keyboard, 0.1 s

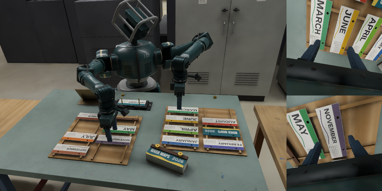R -186 641 766, 1 100 0, -17 0 -99, 70. L 137 599 919, -1 100 -1, -18 -1 -98, 70. Base. Camera 696, -4 51 86, 100 7 0

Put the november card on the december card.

-
